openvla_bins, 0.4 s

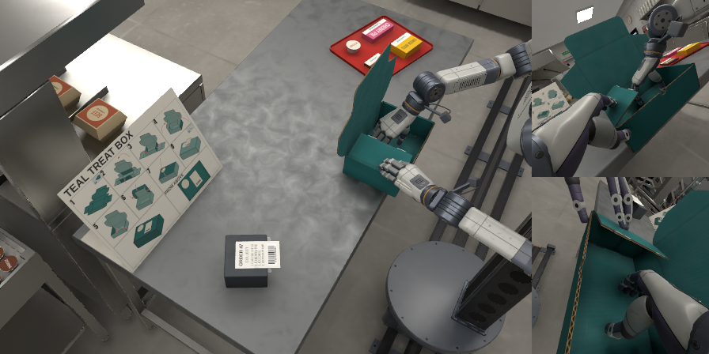R 394 -96 1487, 0 58 81, -86 42 -30, 66, tips 15 6 125, 21 87 125, 4 87 125, -12 88 122, -27 91 109. L 391 11 1338, -10 13 99, 56 83 -5, 65, tips 19 -35 125, 18 -113 121, 3 -117 125, -14 -117 118, -28 -103 103. Base. Camera 2010, 0 -58 -81

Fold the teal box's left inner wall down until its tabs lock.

131 131 133 128 128 128 180 128 127 128 128 128 128 128 129 128 128 128 128 128 128 128 129 131 128 110 136 133 162 130 126 127 128 128 128 129 123 125 128 128 128 128 128 128 128 128 128
